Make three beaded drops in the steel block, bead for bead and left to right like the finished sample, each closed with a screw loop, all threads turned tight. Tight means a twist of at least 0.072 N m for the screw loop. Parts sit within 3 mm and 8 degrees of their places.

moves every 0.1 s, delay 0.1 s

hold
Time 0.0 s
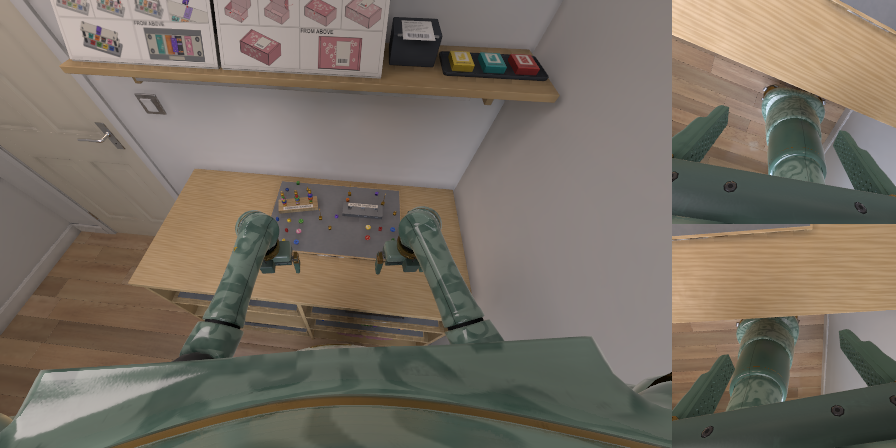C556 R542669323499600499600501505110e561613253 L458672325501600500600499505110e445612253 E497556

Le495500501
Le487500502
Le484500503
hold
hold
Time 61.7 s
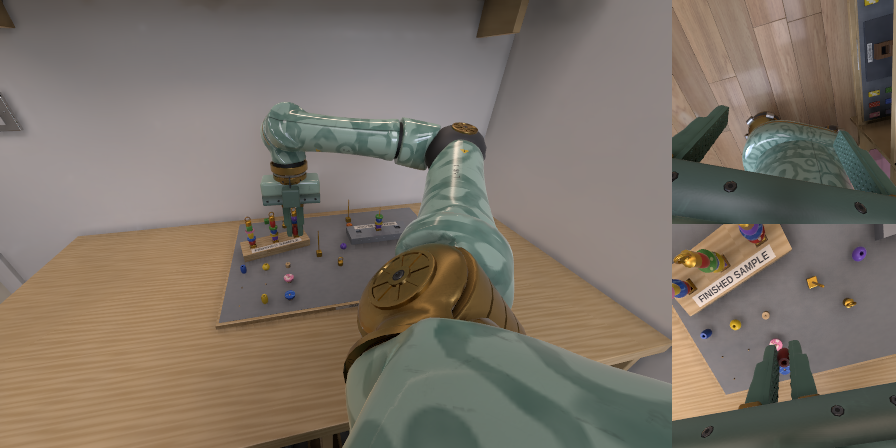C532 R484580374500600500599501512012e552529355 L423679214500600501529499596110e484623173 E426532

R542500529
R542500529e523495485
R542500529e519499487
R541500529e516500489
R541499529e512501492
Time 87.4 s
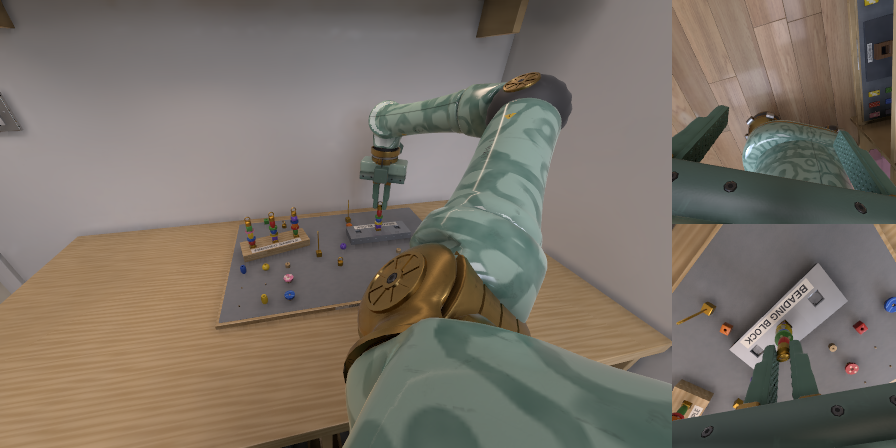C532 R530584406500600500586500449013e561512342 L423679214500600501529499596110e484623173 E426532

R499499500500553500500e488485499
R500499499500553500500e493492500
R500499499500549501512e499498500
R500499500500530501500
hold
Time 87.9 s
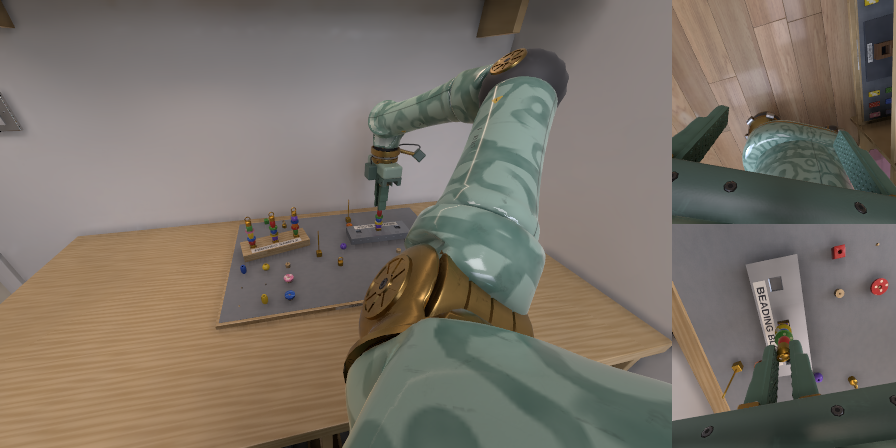C532 R530584406500600500516500401025e558507342 L423679214500600501529499596110e484623173 E426532

hold
R501500499
R501500499
hold
hold
R500500500500478500500
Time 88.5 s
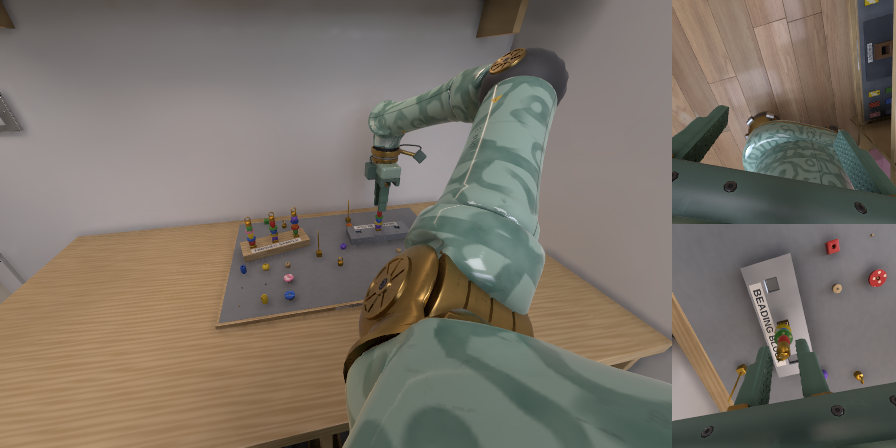C532 R530584406500600500515500401025e558507342 L423679214500600501529499596110e484623173 E426532

R500500500500455500500e513518502
R501499500500448500500
R501499500500448500500
R500500499500448500500e510520502
R500500500500448500500
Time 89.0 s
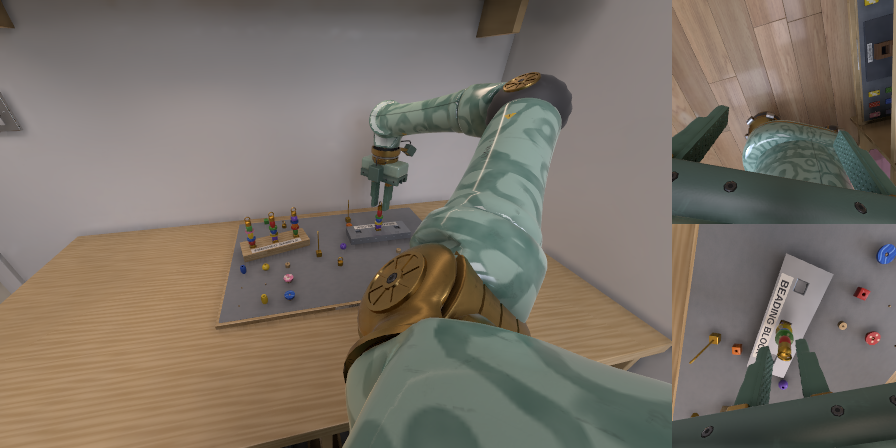C532 R530584406500600500584500446025e565517343 L423679214500600501529499596110e484623174 E426532

R500500500500447500500
R501499500500447499500
R501499500501447499500e506519503
R500500500500448500500
R500500499500448500500
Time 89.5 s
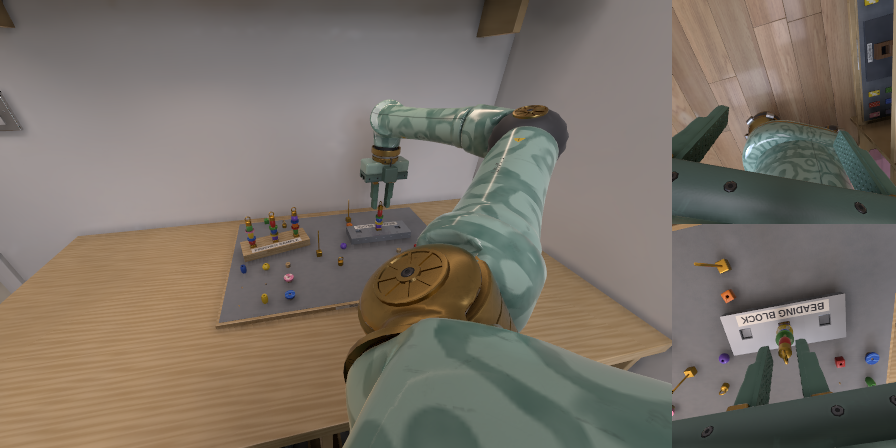C532 R530583406500600500590500543025e568527344 L423679214500600501529499596110e484623174 E426532

R501500499500448500500e503517502
R501500499500448500500
R500500500500447500500
R500500500500447499500e500515502
R500499500501448499500
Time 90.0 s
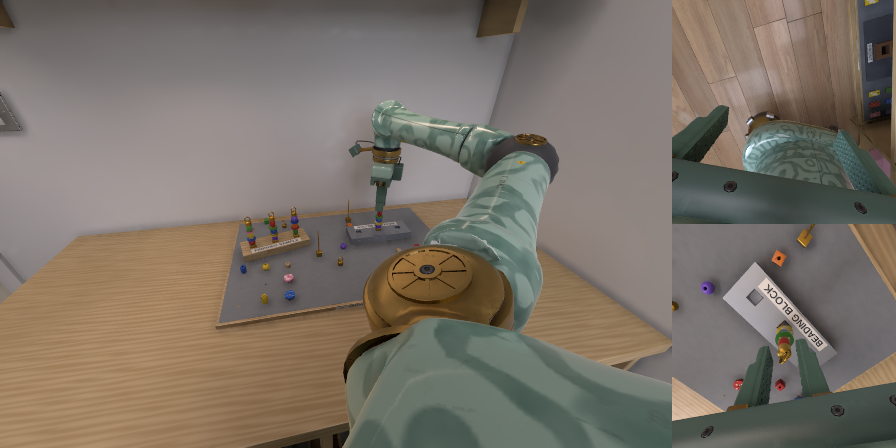C532 R530584406500600500502500600025e569536345 L423679214500600501529499596110e484623173 E426532

R500499500500448500500e499517503
R501500500500448500500
R500500500500448500500
R500500499500447500500e498514502
R500500500500447500500
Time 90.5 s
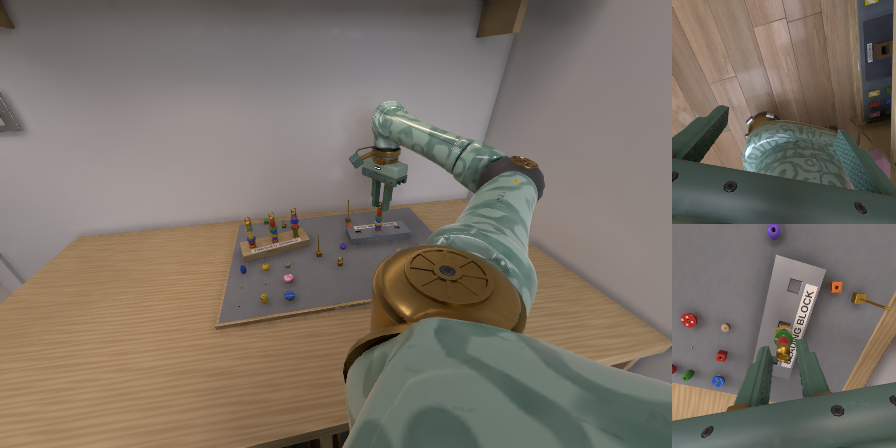C532 R530584406500600500423500563025e568544346 L423679214500600501529499596110e484623173 E426532

R500500500501448500500e497515502
R501499500501448500500
R501499500500448500500
R500500499500447499500
R500500499500451499500e499501501
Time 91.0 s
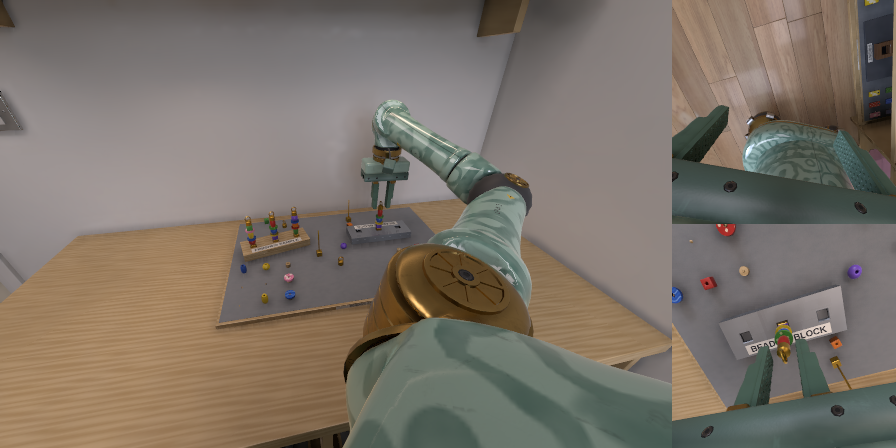C532 R530583406500600500405500468025e567550347 L424679214500600501529499596110e484623174 E426532

R500499500500470500500
hold
hold
hold
R500500499500500500475
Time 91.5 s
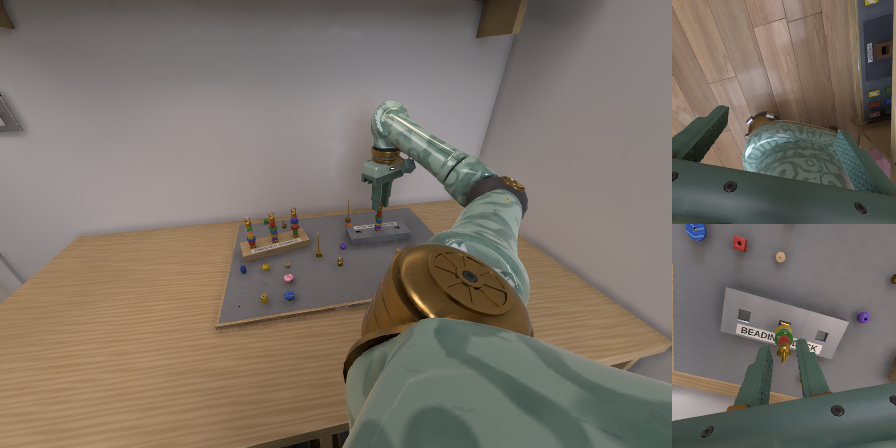C532 R530584406500600500423500436025e567550347 L423679214500600501529499596110e484623173 E426532

hold
hold
R501499500
R501499500500512500500
R500499500500534500500
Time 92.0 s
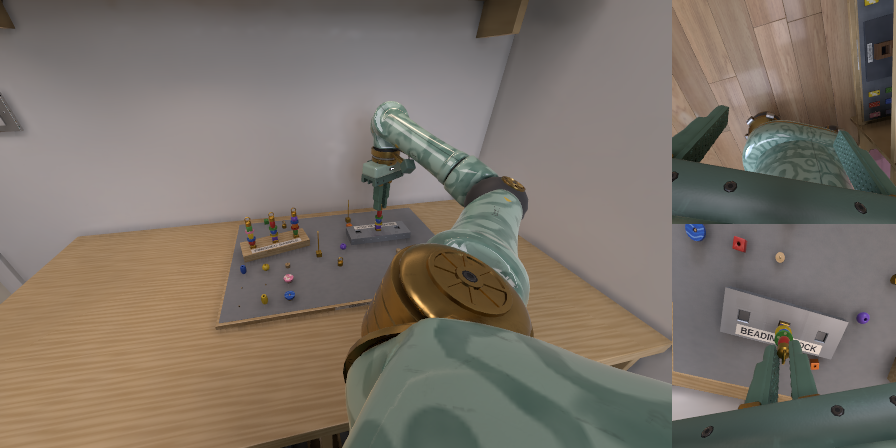C532 R530584406500600500419500441012e567550347 L423679214500600501529499596110e484623173 E426532

R500499500500548500500
R501499500500552500500e502488499
R501499499500552500500
R500499499500552500500
R500499499500553500500e502486498
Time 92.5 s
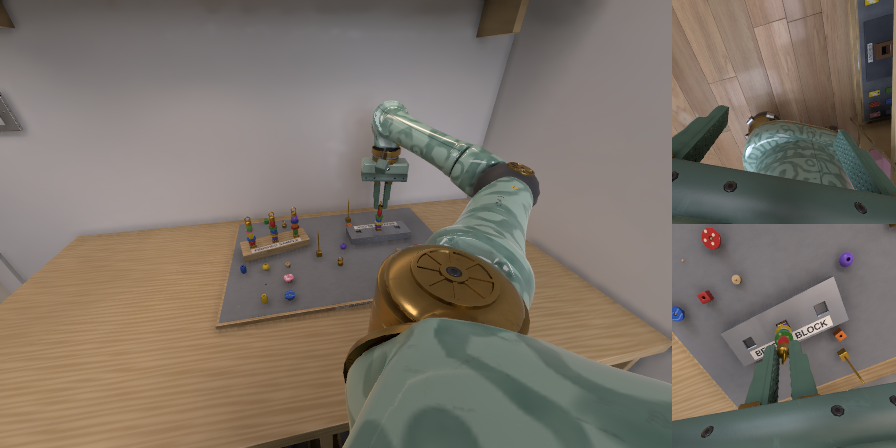C532 R530584406500600500403500524012e569541346 L423679214500600500529499596110e484623173 E426532

R500499499500553500500
R500500499500552500500
R500500500500553500500e499487499
R500499500499552501500
R500499499500552501500
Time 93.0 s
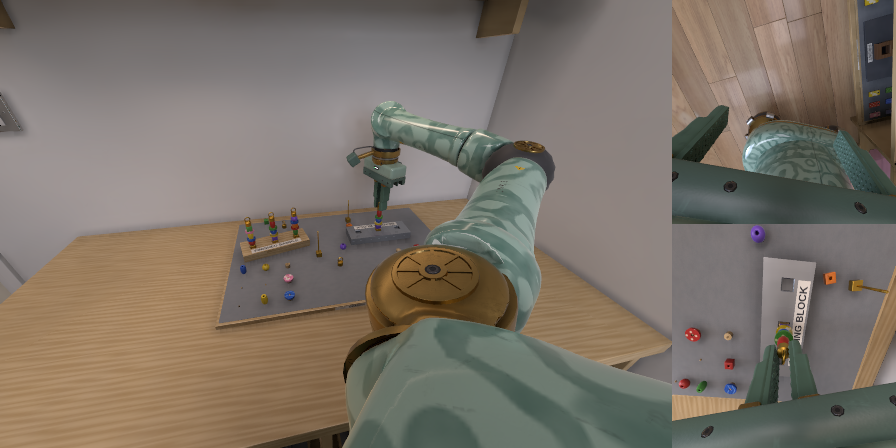C532 R530584406500600500470500595012e569534345 L423679214500600500529499596110e484623173 E426532

R500499499500553500500e498484498
R500499499500553500500
R500499500500553500500
R500499499500552501500e496484499
R500499499500552501500
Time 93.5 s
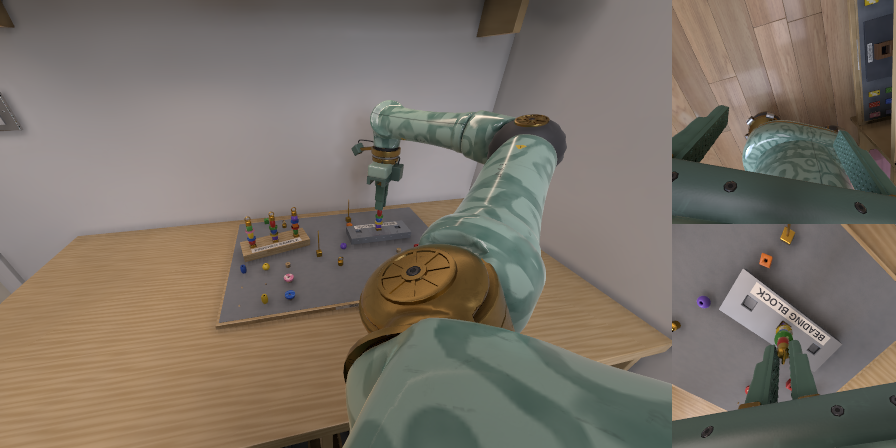C532 R530584406501600500572499569012e567524344 L424679214500600501529499596110e484623173 E426532

R499499499499552501500
R499499499499552500500e493484498
R500499499500553500500
R500499500500553501500
R500499500500552501500
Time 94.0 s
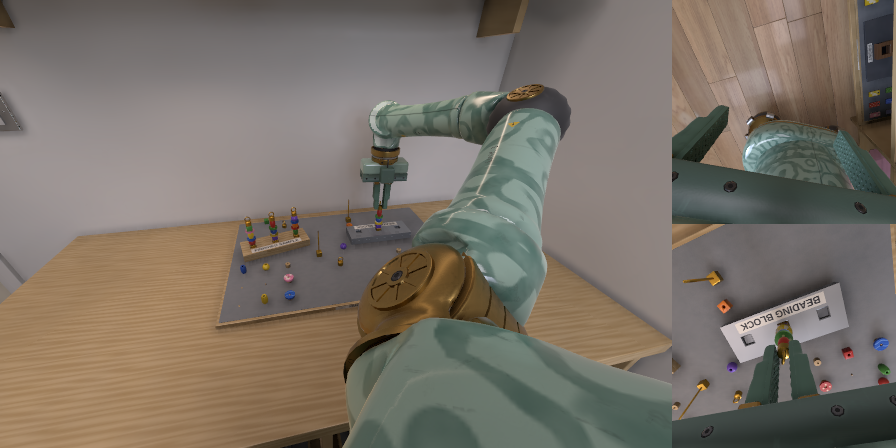C532 R530584406500600500597500476012e563514343 L423679214500600500529499596110e484623173 E426532

R500499499500552500500
R499499499500552500500e489485498
R500499499500553500500e494492499
R500499500500553501500e498497500
R501500500500541501513e499498500
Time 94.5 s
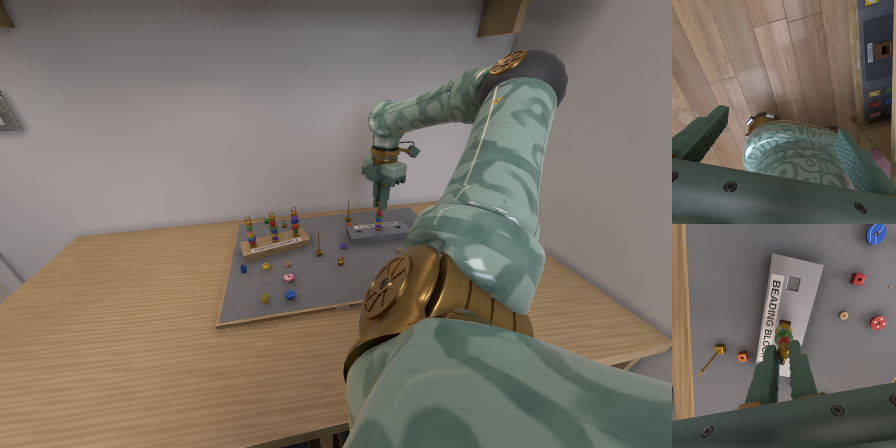C532 R530584406500600500531500405012e558508342 L423679214500600501529499596110e484623173 E426532

R500500499500519500500
hold
hold
hold
hold
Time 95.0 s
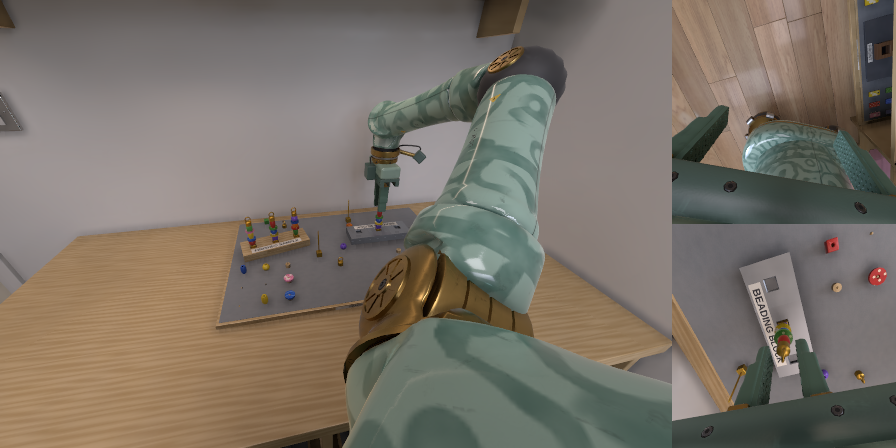C532 R530584406500600500515500401025e557507342 L423679214500600501529499596110e484623173 E426532

hold
R501499500500478500500
R501499500500455500500
R501500500500448500500
R501500500500447500500e513521502
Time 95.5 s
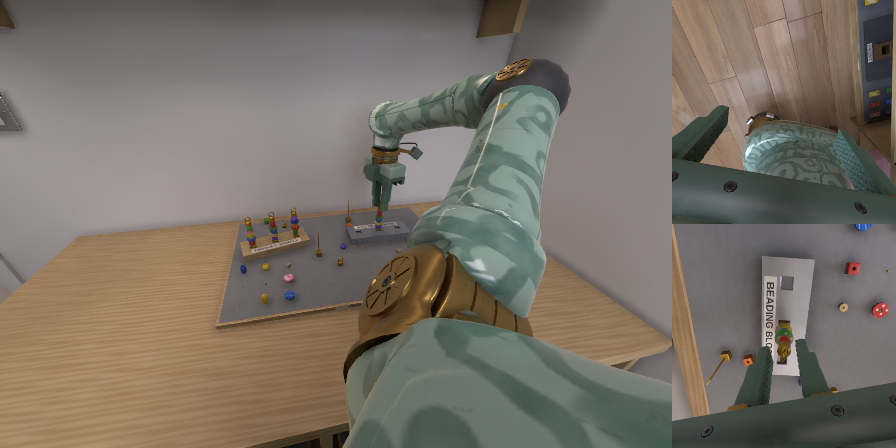C532 R530584406500600500563500423025e561512343 L423679214500600501529499596110e484623173 E426532

R500500500500448500500
R500499500500448500500
R500499500500448499500
R501500500500447500500e508520502
R501500500500447500500
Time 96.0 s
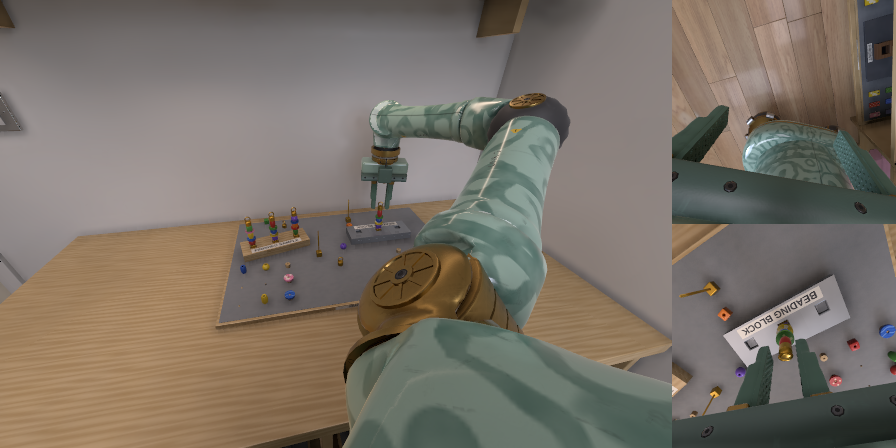C532 R530584406500600500597501523025e567523344 L423679214500600501529499596110e484623173 E426532

R500500500500448500500
R500500499500448500500e504518502
R500500499501447500500
R501500500501447500500
R501499500500448499500e501516502
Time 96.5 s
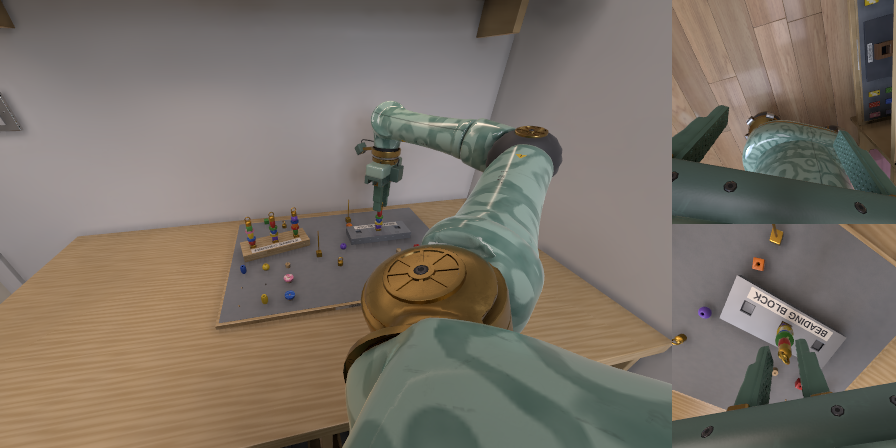C532 R530584406500600500532500595025e569532345 L423679214500600501529499596110e484623173 E426532

R500499500500448499500
R500500500500447500500
R500500499500447500500e500516502
R500500499500448500500
R500500500500448500500
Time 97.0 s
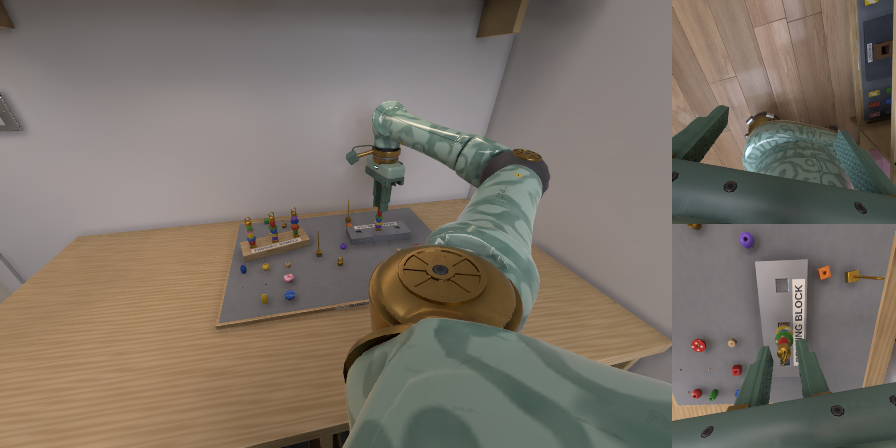C532 R530584406499600500445500584025e569541346 L423679214500600501529499596110e484623173 E426532

R501500500500448499500e497515503
R501499500501447500500
R500500500501447500500
R500500500500448500500e497514501
R500500500500448500500
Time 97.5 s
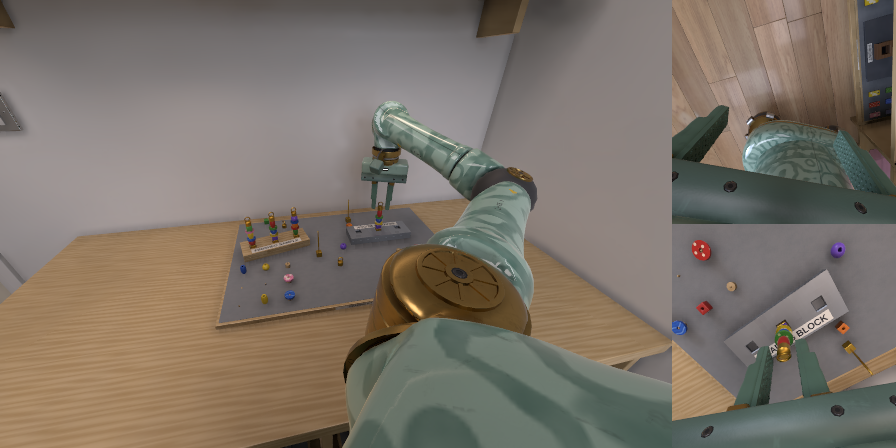C532 R530583406500600500401500488025e568548347 L424679214500600500529499596110e484623173 E426532

R500499500500447500500
R500499499500451499500
R500500499500470500500
R500500500500490500500
hold
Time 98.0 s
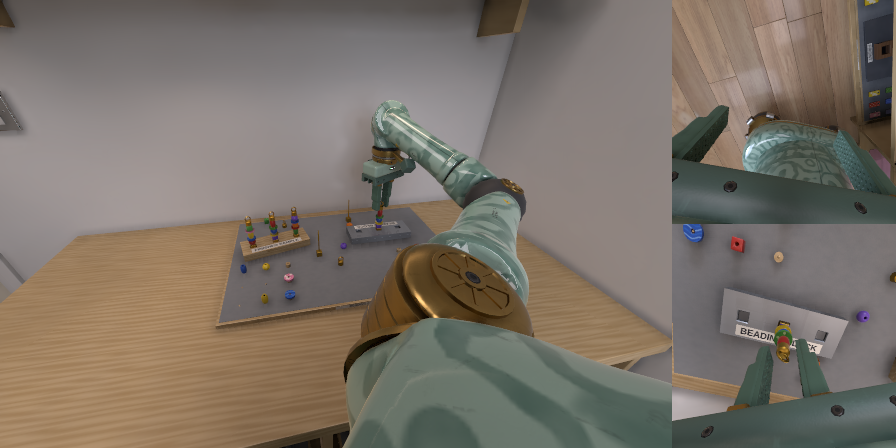C532 R530583406500600500423500436025e566552348 L424679214500600501529499596110e484623173 E426532

hold
R500499499500500500475
hold
hold
hold
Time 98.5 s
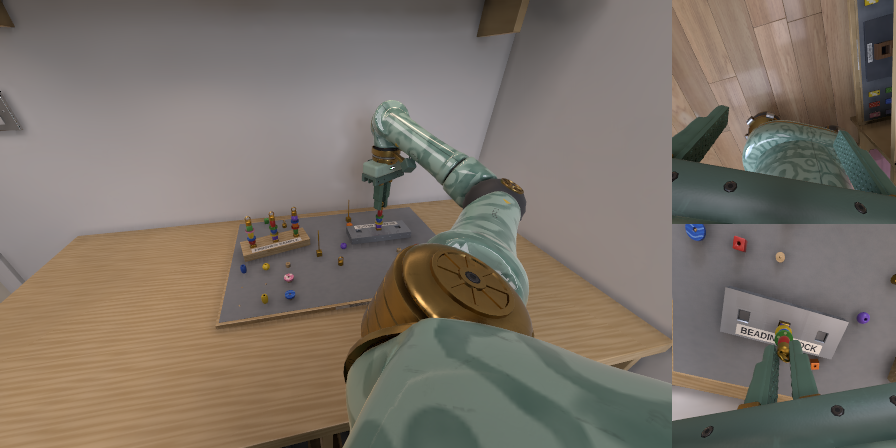C532 R530583406500600500423500436013e566551348 L424679214500600501529499596110e484623173 E426532

R501500500500504500500
R501500500500523500500
R501500499500543500500
R500499499500551500500e504487498
R500499500500552500500
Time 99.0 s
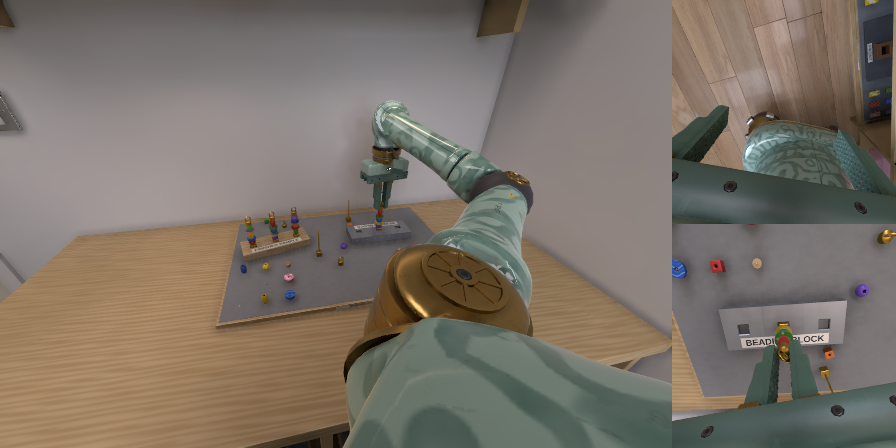C532 R530584406500600500401500485013e568547347 L424679214500600501529499596110e484623174 E426532

R500500500500552500500
R500500500500552500500e502488498
R500499500500552500500
R500499500500552500500
R500499499500552500500e502487497
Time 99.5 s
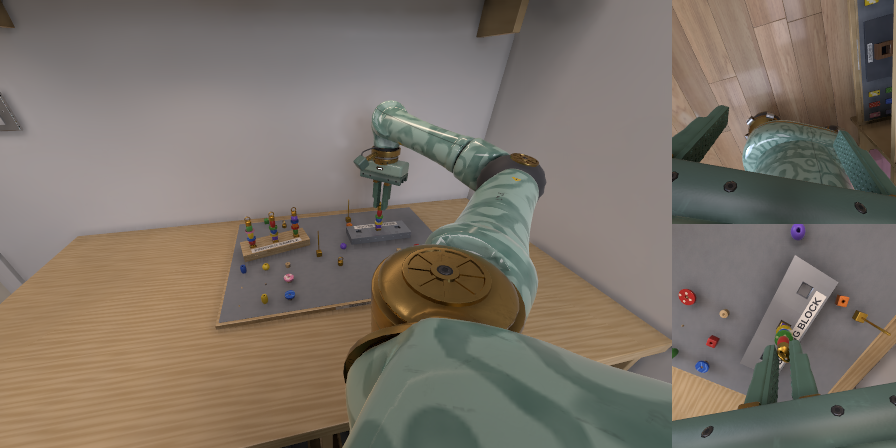C532 R530584406500600500434501575013e569539346 L423679214500600500529499596110e484623173 E426532

R500499499500552501500
R500499500500552501500
R500499500500552500500e499486498
R500499499500552500500
R500499499500553500500
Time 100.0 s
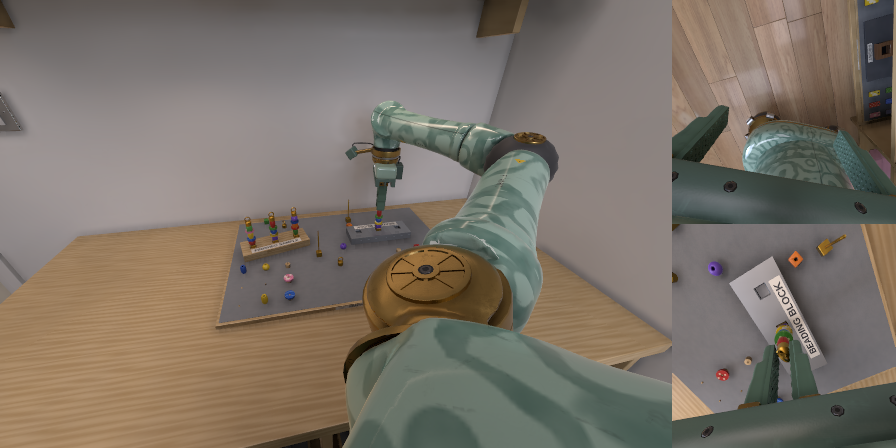C532 R530584406500600500528500596013e569531344 L424679214500600500529500596110e484623173 E426532

R500499499500553500500e497484498
R500499499500552500500
R500500499499552501500
R500500500500552501500e495485499
R500499500500552500500
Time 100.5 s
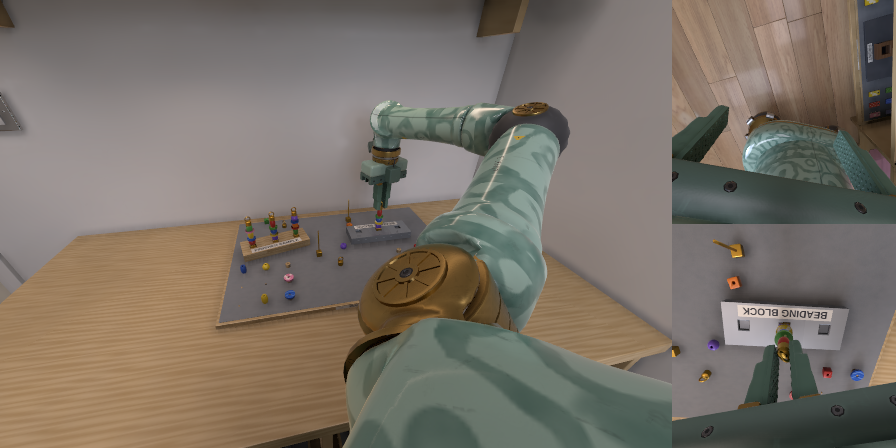C532 R530584406500600500598500518013e566522344 L423679214500600501529499596110e484623174 E426532

R499499499500552500500
R499499499500552501500
R500499499500552501500e492484498
R500499500500552501500
R500499500500552500500
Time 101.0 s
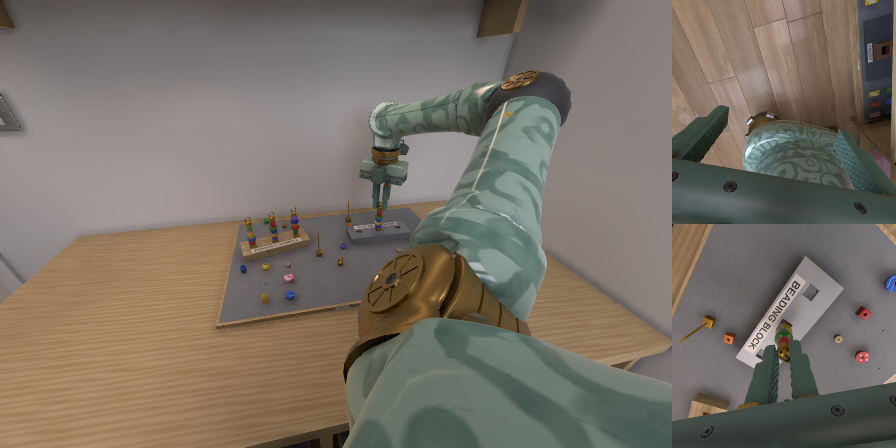C532 R530584406500600500568500427013e561512343 L423679214500600501529499596110e484623173 E426532

R500499500500553500500e488485499
R500499500500549500512e494492499
R501499500500530500500
R501499499500510500500
hold
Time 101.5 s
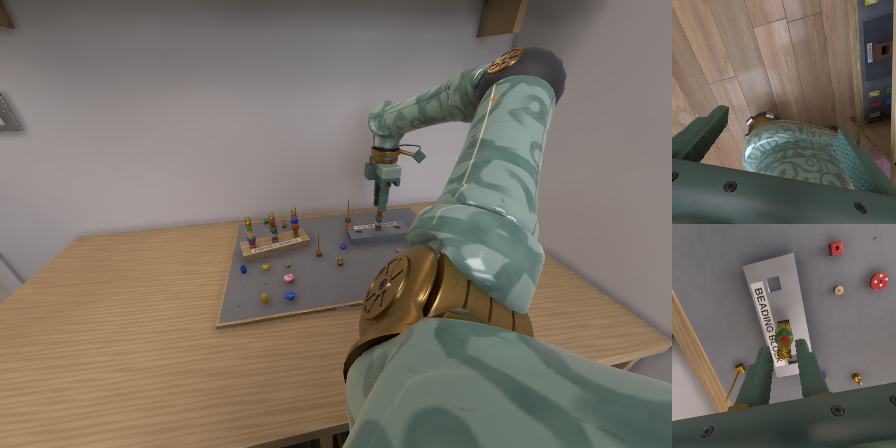C532 R530584406500600500517500402025e557507342 L423679214500600501529499596110e484623173 E426532

R500500500500500500500
hold
hold
hold
R501499499500477500500
R501499499500454500500
